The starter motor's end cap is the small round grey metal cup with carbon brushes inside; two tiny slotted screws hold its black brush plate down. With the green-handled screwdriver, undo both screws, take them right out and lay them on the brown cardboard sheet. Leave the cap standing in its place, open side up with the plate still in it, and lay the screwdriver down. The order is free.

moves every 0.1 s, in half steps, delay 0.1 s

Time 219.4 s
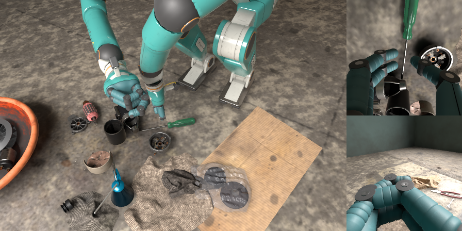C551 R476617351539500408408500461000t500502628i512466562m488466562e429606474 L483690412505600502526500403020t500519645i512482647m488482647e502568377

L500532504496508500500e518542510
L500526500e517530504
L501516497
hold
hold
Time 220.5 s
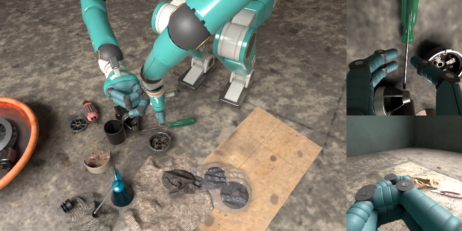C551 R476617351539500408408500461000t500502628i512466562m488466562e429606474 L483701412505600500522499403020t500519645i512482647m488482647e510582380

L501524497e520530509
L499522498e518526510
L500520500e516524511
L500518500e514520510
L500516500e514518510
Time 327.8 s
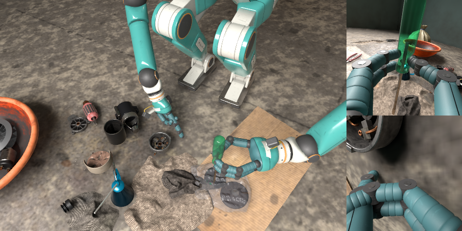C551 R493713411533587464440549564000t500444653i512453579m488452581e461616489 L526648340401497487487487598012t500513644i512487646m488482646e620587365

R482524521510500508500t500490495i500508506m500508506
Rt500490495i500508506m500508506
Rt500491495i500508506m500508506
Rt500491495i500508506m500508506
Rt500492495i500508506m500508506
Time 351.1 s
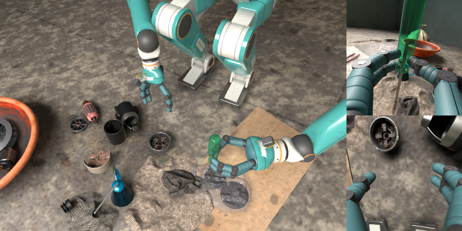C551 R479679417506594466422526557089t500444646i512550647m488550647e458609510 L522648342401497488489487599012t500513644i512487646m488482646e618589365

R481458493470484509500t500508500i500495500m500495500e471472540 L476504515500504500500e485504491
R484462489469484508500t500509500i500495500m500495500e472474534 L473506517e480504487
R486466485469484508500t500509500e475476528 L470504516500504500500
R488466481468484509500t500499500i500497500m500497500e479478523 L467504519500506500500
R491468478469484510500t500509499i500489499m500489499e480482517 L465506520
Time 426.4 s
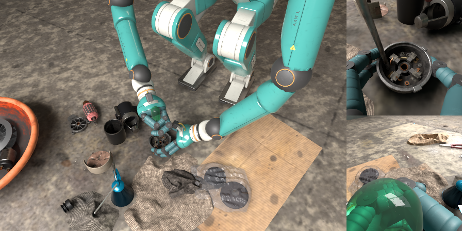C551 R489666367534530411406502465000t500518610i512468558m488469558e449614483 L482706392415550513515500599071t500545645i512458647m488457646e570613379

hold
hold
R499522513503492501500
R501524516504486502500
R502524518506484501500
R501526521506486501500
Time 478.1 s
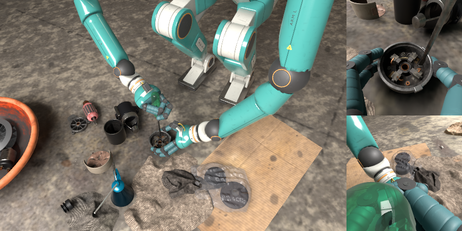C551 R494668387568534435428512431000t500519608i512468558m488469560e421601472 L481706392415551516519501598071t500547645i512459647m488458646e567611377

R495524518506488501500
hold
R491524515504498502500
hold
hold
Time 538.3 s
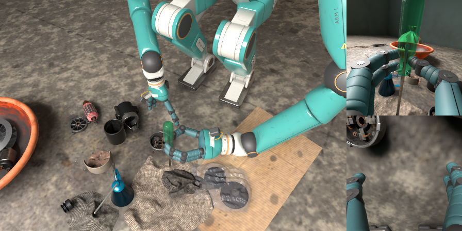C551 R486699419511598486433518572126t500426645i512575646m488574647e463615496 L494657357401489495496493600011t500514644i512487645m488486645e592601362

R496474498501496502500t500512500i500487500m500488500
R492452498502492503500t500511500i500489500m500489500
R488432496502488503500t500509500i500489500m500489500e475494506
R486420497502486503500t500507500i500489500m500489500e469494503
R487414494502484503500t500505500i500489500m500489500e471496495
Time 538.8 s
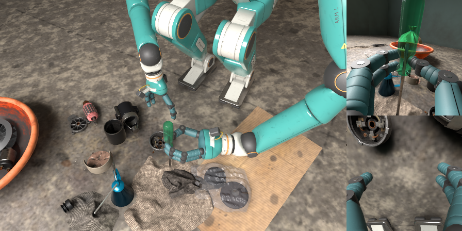C551 R483684419509599488426515566099t500441646i512557647m488557647e459614497 L494657357401489495496493600011t500514644i512487645m488486645e592600362

R487412491504484502500t500505500i500489500m500489500e474500486
R489412486504484502500t500506500i500489500m500489500e477502474
R492414477503482505500t500508500i500489500m500489500e480506458
R499416468503482505500t500509500i500489500m500489500e484508441
R502422458505484504500t500509500i500488500m500488500e491510425
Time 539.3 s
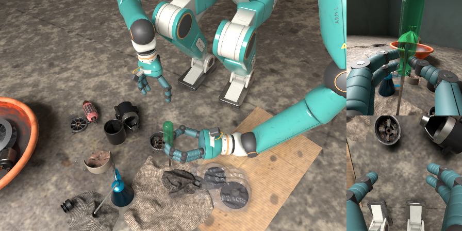C551 R481663415508599491417511555076t500449646i512542647m488542647e453615489 L494657357401489495496493600011t500514644i512487645m488486645e592600362

R507426451505482504500t500509500i500495500m500495500e496510411
R510432441503482505500t500508500i500495500m500495500e500508403
R516436435502484503500t500510500i500497500m500497500e479494388
R517440433504484502500t500502499i500496499m500496499e433468367
R514442432505484504500t500513497i500488497m500488497e416446359
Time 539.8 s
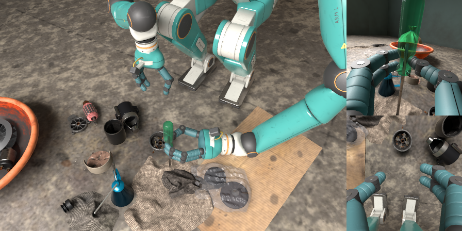C551 R484643400505600495409507541053t500463646i512532647m488532647e446613460 L494657357401489495496493600011t500514644i512487645m488486645e592600362

R512442433503484505500t500502500i500499500m500499500e433436365
R516442431504484502500t500511498i500494499m500494499e461436378
R516444428504486502500t500499501i500505501m500505501e481436391
R518448427503486501500e495436402
R519462422501488502500e496432411
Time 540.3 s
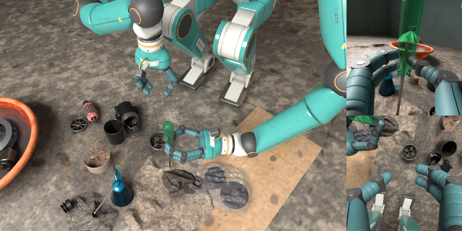C551 R488628381501600498404502527040t500470645i512528646m488528646e436596427 L494657357401489495496493600011t500514644i512487645m488486645e592600362

R520480419501490502500e497428417
R518498420e512444436
R515512427e525470458
R512514448
R506510468
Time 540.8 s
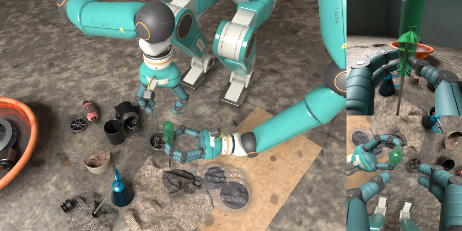C551 R493626361500600500402500521046t500468645i512531646m488531646e441583411 L494657357401489495496493600011t500514644i512487645m488486645e592601362

R502506485
hold
hold
hold
R504508500
R508516497
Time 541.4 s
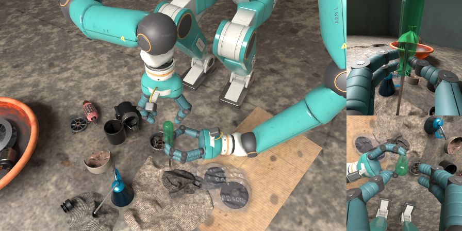C551 R493627358500600499402500521046t500468645i512531646m488531646e442583411 L494657357401489495496493600011t500514644i512487645m488486645e592600362

R511524498501500502500
R509530499
R504532500499500503500
R500532500
R500532500
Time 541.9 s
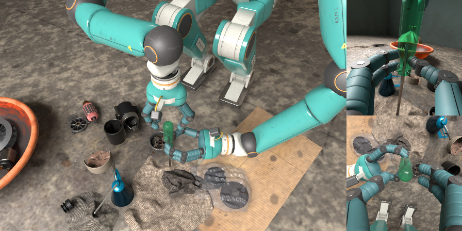C551 R495635357499600499402499521046t500468645i512531646m488531646e445586411 L494657357401489495496493600011t500514644i512487645m488486645e592600362

R500532500
R500530500
R500528500e499504503
R500526500
R500520500
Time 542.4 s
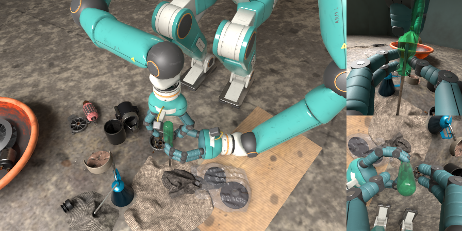C551 R495643357498600499402499521046t500468645i512531646m488531646e445588413 L494657357401489495496493600011t500514644i512487645m488486645e592601362

R500510500
hold
hold
R500500500500512500500t500505500i500495500m500495500
R500500500500524500500
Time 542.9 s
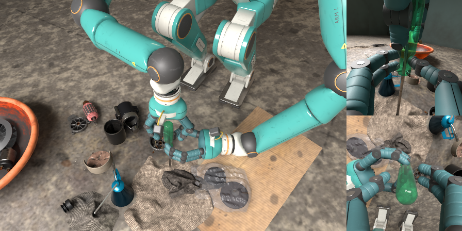C551 R495645357499600499402499522046t500468645i512531646m488531646e446588413 L494657357401489495496493600011t500514644i512487645m488486645e592601362

R498500501500530500500t500503500i500498500m500498500
R498500501500528500500t500511497i500492498m500492498
R500500500500518500500t500503500i500498500m500498500
Rt500498501i500500501m500500501
Ri500503501
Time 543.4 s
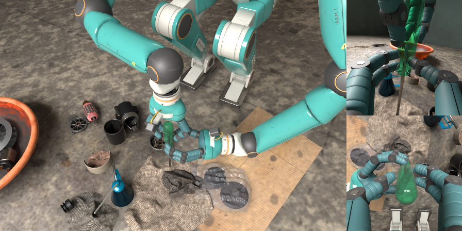C551 R495645357499600500410499543032t500476645i512524646m488524646e447590414 L494657357401489495496493600011t500514644i512487645m488486645e592601362

hold
Rt500505500i500496500m500496500
Rm500494500
Rt500506500i500495500
Rt500505500i500495500m500495500
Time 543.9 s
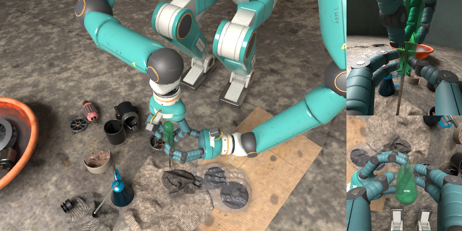C551 R495645357499600500409499542027t500478646i512522647m488522647e447590414 L494657357401489495496493600011t500514644i512487645m488486645e592601362

Rt500505500i500495500m500494500
Rt500505500i500495500m500499500
Rt500503500i500495500
Rt500500499i500495500
Rt500506498i500496499m500493498
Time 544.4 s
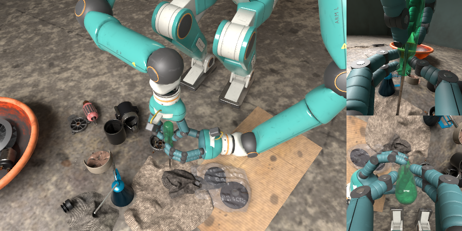C551 R495645357499600500409499542019t500482646i512516647m488520647e447590414 L494657357401489495496493600011t500514644i512487645m488486645e592601362

Rt500518492i500488495m500484494
Rt500524489i500484493m500480493
Ri500485493m500481492
Rt500522489i500485493m500480492
Rt500522489m500479492
Rt500523488i500484493
Rm500478491
Rt500524488
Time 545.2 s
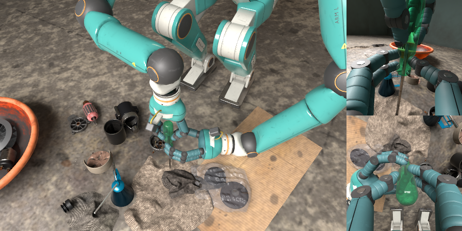C551 R495645357499600500409499542014t500485645i512513646m488518647e447590414 L494657357401489496496493600011t500514644i512487645m488486645e592601362

Rt500525487i500483492 Lt500481491i500513495m500519491
Rm500477490 Lt500493498i500505499m500507498
Ri500482492m500476490 Lt500501500i500499500m500499500
Rt500526486 Lt500502500i500498500m500498500
Ri500481491m500475489 Lt500503500i500497500m500497500
Rt500527485 Lt500503500i500496500m500496500
Ri500480491m500474489 Lt500511500i500490500m500490500
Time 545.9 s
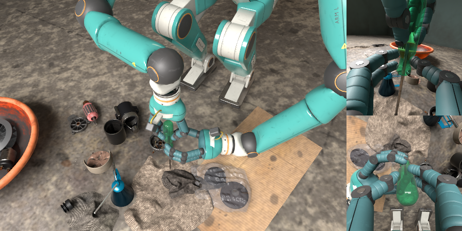C551 R495645357499600500409499542014t500485645i512513646m488518647e447590414 L494657357401489495496493600018t500518644i512484645m488482646e592601362

Rt500528485 Lt500510501i500490501
Rt500528484i500480490m500473488 Li500492501
hold
Li500498500
Lt500501500i500498500m500499500
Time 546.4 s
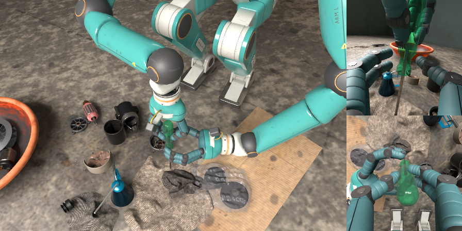C551 R495645357499600500409499542013t500486644i512513646m488518647e447590414 L494657357401489495496493600040t500529645i512472646m488472646e592601362

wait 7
L507502500
L514502500
L527504502
L534504502
L540504503
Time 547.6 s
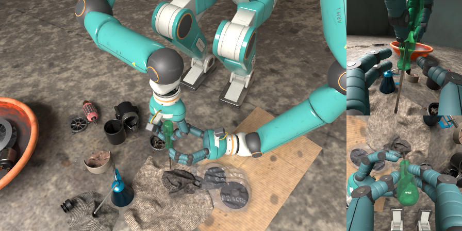C551 R495645357499600500409499542013t500486644i512513646m488518647e447590414 L499657358401489495496493600040t500529645i512472646m488472646e595600362

L539504501
L531504500
L522504501
hold
hold
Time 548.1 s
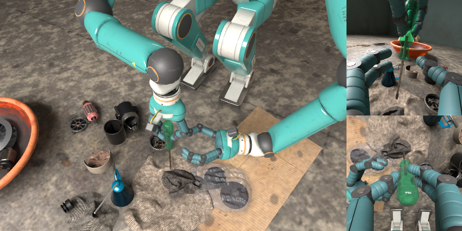C551 R495645357499600500409499542013t500486644i512513646m488518647e447590414 L506658358401489495496493600040t500529645i512472646m488472646e599599363

hold
R499494498500496500500 L503504508498502494500t500509500i500491500m500491500
R498490497500492500500 L508512516497504488500t500518500i500483500m500482500
R496488498500490500500 L513520525495508482500t500524500i500476500m500476500
R496488498500490500500 L515524531494512475500t500521500i500479500m500478500
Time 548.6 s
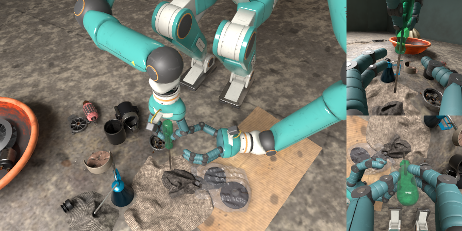C551 R495643357499600500407499538013t500486644i512513646m488518647e447589414 L507661361400497499499495600072t500545646i512457647m488457647e601597362

R498488497500490500500 L515528535495512473500
R498488497500490500500 L510532539495512473500
R496488498502492499500 L498538542495510473500m500498500
R496488498502492499500 L487542544496510474500
R498488497500490500500 L476542544496510479500i500499500
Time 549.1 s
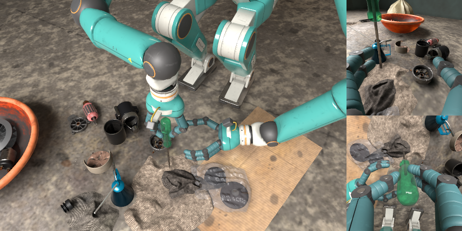C551 R494640356499600500405499530013t500486644i512513646m488518647e445588413 L508671373403522508509499600097t500558645i512444647m488443646e604595360

R498488497500490500500 L468542539495508482500
R498488497500490500500 L465544539497508481500
R498486497500490500500e493486493 L465544539497508481500
R499488498502490499500 L465542539497508483500
R496488498502490499500 L464542537497506483500
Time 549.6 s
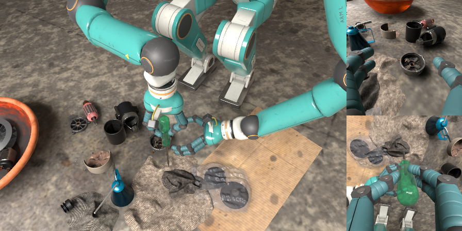C551 R493637355499600500402499520013t500486644i512513646m488518647e444585411 L499683384409538515516500599098t500558645i512443647m488443647e595601364

R496488498500492500500 L467542530498506485500
R498488497500492500500 L471542525497504488500
R498488497500490500500 L478542518497502492500
R496488498500490500500 L484540512498502494500
R496488498503490501500 L487536506
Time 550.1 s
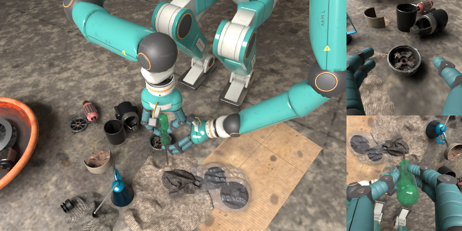C551 R492634355499600500401499512013t500486644i512513646m488518647e443583410 L492695390414547517520500598098t500558645i512443647m488443647e585606369

R498488497503490501500t500527485m500472487 L489532502
R500488496500490500500 L494530502
R499490498500492500500 L494522502
R497494499500496500500 L497512502
L500504500
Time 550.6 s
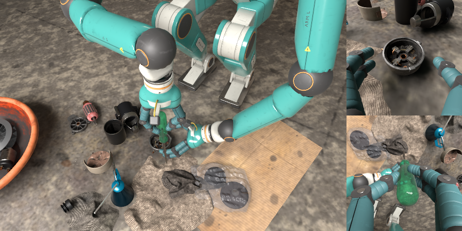C551 R492631354499600501400499504013t500486644i512513645m488518647e442581409 L490702390414548517520500598098t500558645i512443647m488443647e577609372

R500498500
hold
L500502500
L494506502
L483510503
L477514505
L475516506
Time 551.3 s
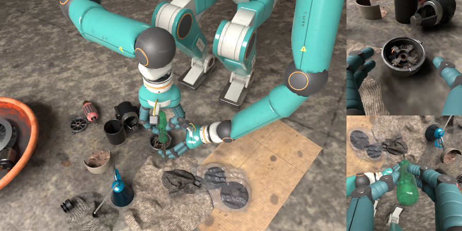C551 R492631354499600501400499504013t500486644i512513645m488518647e442581409 L488703391414548517520500598098t500558645i512443647m488443647e573610374

L477514505
L483512503
L489508502
hold
hold
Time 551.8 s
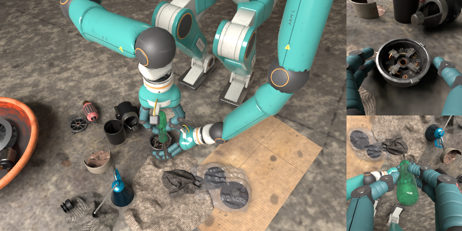C551 R492631354499600501400499504013t500486644i512513645m488518647e442581409 L484706392414548517520500598098t500558645i512443647m488443647e567612377

hold
R500500500 Lt500491500i500508500m500509500
Lt500488500i500512500m500512500
Li500512500m500512500
Lt500494500i500512500m500512500
Lt500502500i500501500m500506500
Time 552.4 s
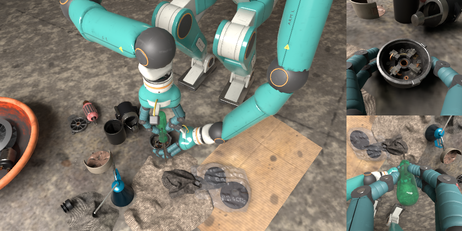C551 R492631354499600501400499504013t500486644i512513645m488518647e442581409 L484706392414548517520500598076t500548646i512454647m488455647e567612377

Lt500494501i500507500m500507500
Lt500479498i500516498m500515498
Lt500468495i500524497m500523497
hold
Lt500465492i500529495m500528495
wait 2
L500490500
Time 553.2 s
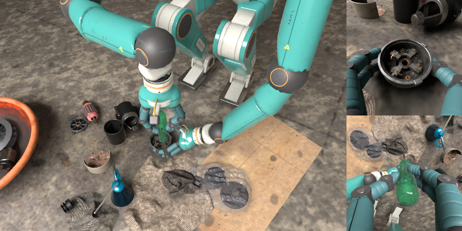C551 R492631354499600501400499504013t500486644i512513645m488518647e442581409 L484706392414548517520500598073t500546645i512457646m488457646e567612377

L501480497
L502464492
L506452484
L513446468501498502500
L518448451501492502500
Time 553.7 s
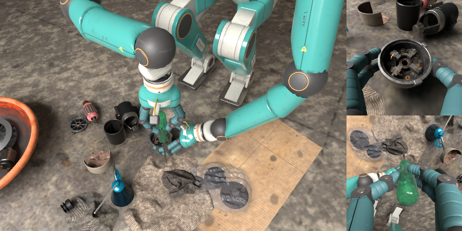C551 R492631354499600501400499504013t500486644i512513645m488518647e442581409 L485697388414548517519500598073t500546645i512457646m488457646e578608369

L522466437500486500500
R501500502 L523484428500482500500
R502504511 L524494426501478502500
R502510522 L522498427501476502500
R505522537500502500500 L523500431500478500500
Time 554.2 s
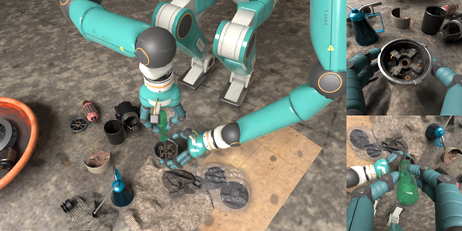C551 R492632356499600501400499504013t500486644i512513645m488518647e442582410 L492692368412548501502500600073t500546645i512457646m488457646e587604366

R506530546 L519500441498482501500
R506530536e490518521 L513500456498486501500
R507524519 L509500473500490500500
R504512507
L502498496
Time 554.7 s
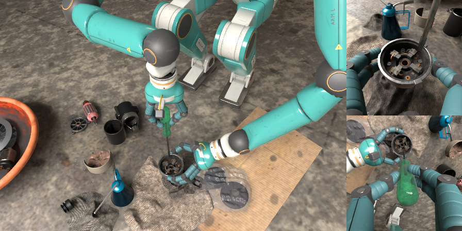C551 R494639364499600501400499505013t500486644i512513645m488518647e440587415 L495692358412548491490500600073t500546645i512457646m488457646e590604366

hold
hold
R493502497502502496500
R485504495504504491500
R474506493506504484500t500527486m500471486 L498500501499500498500
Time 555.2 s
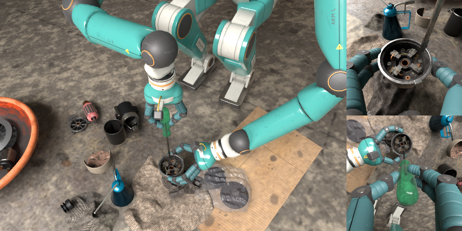C551 R492639363502600503400502506013t500486644i512513645m488518647e439587416 L495692358412548491490500600073t500546645i512457646m488457646e590604366

R466510491509506480500
R462512489509506480500 L500498500501500497500
R465514489507506481500
R480516494504504488500 L502500499499500498500
R494516499 L500500500499500498500
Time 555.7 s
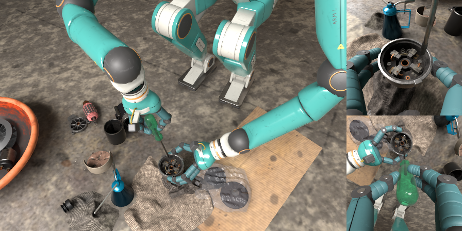C551 R484643361519598509402518512013t500485645i512513645m488518647e434588420 L495692358414549491490501600073t500546645i512457646m488457646e591604366

hold
R500502500
hold
hold
R498504501499496498500
R496508500499492498500
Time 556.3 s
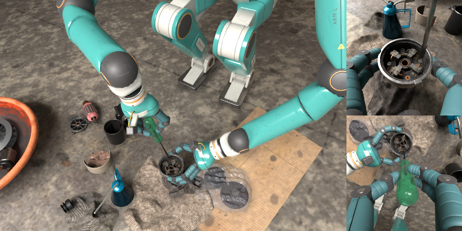C551 R484644361519598509402518511013t500485645i512513645m488518647e434589420 L495692358414550491490501600073t500546645i512457646m488457646e591604366

R496508500499490498500
R497506499498490497500
R498504501
R500502500
hold
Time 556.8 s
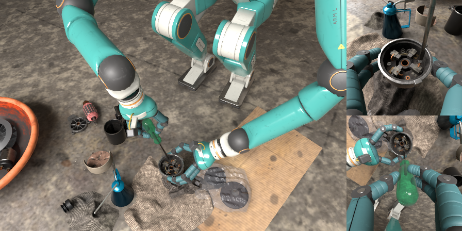C551 R483646361520597509402520505013t500485645i512513645m488518647e434589421 L495692358414550491490501600073t500546645i512457646m488457646e591604366

hold
R500500500
R500502500
R500504500
R500506500
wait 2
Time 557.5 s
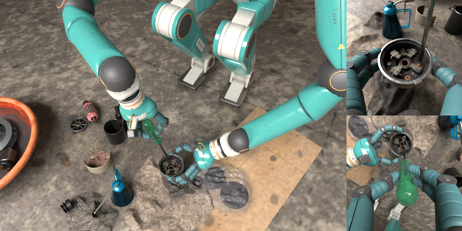C551 R483647361520597509402520505013t500485645i512513645m488518647e434589421 L495692358414550491490501600073t500546645i512457646m488457646e591604366

hold
R503500501499496503500
R508500502497494507500
R523500507495502515500
R535498511495512522500
R541498512493508523500
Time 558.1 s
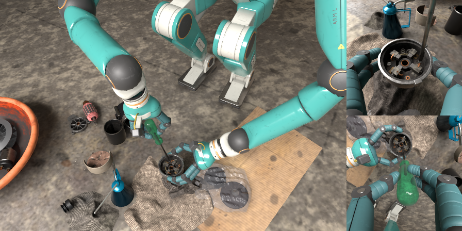C551 R488647362511599506401510506013t500485645i512513645m488518647e437590419 L495692358414550491490501600073t500546645i512457646m488457646e591604366

R539502513492494521500e526498481
R524502508495478515500
R509502504499468506500
R501504502500462500500
R498504501500460500500
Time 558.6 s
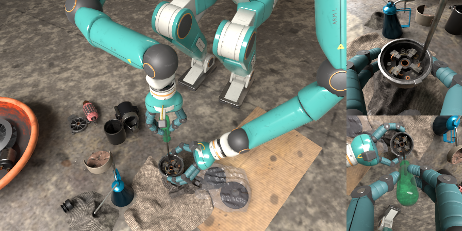C551 R493646364500600502401500485013t500485645i512513645m488518646e440588416 L495692358414550491490502600073t500546645i512457646m488457646e591604367

R498504501502462499500
R498504501502464499500
R498504501500478500500
R498502501500492500500
hold
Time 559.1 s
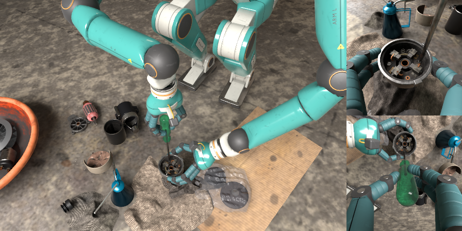C551 R493646364499600502408500462013t500485645i512513645m488518646e439586415 L495692358414550491490502600073t500546645i512457646m488457646e591604367

hold
R500504500500456500500e493482488 L500496500500504500500
R500504500500410500500 L499496498500508500500
R498502501503394501500 L498496497501508502500
R499504503503394501500 L497498499503508501500
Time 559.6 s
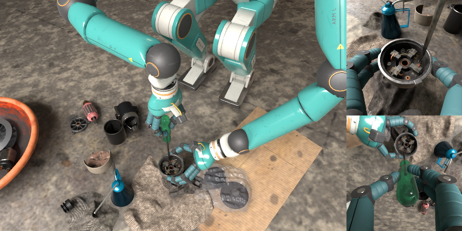C551 R493646364498600501432500427013t500485645i512513645m488518646e438581412 L495692358413550494494502600073t500546645i512457646m488457646e589602364

R499504503502394499500e485468484 L497498499502510499500
R498502504502392499500 L499496498500510500500
R497502502500392500500 L499496498500508500500
R497504502502392499500 L499498498502508499500
R497504502502392499500e490468488 L499498498503510501500
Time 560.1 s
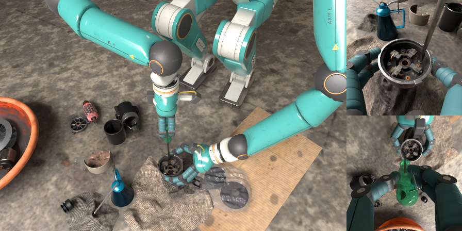C551 R493646365497600499524499403013t500485645i512513645m488518646e434574408 L494692358413550501502502600073t500546645i512457646m488457646e585600359

R498502501502392499500 L499498498501510502500
R497502502500392500500 L499496498500508500500
R497504502500394500500 L499498498502508499500
R496502500503394501500e494470487 L498498497502510499500
R496502500503392501500 L497498499500510500500
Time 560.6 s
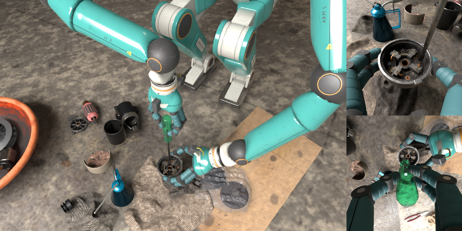C551 R493646365499600497595500468013t500485645i512513645m488518646e432566405 L494692357414550509511501599073t500546645i512457646m488457646e580598355

R494502499500392500500 L499496498500508500500
R497502499500392500500 L499498498500508500500
R497504499503394501500e503472486 L499498498500508500500
R496502498503394501500 L498498501502510499500
R496502498500392500500 L497496499502510499500
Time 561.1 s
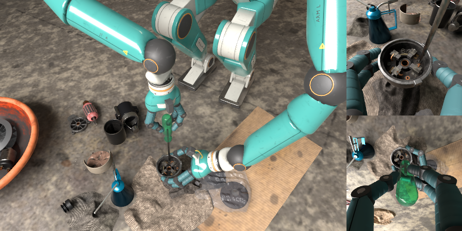C551 R492646365502600498571500570013t500485645i512513645m488518646e432559402 L493692357415550516520502598073t500546645i512457646m488457646e576596353

R498502497500392500500 L496498498500508500500
R498502497501394502500 L497498499501508502500
R501502497500394500500e508482490 L499498498502510499500
R501502497502394499500 L500498500502510499500
R501502497500400500500 L499496498500508500500
